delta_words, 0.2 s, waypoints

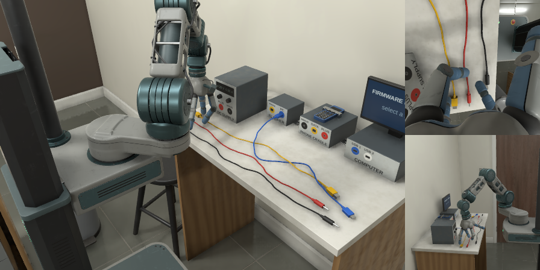R -50 661 1163, -4 99 -17, -98 0 21, 25, tips 0 -22 157, 127 0 135, 0 22 157, -94 0 158. Base. Camera 701, -3 53 85, 100 5 0

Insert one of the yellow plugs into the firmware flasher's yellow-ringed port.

R left 2 up 37 away 7 tipaway 0 close 1t500500500i500500500m500500500r499500500 B500500500
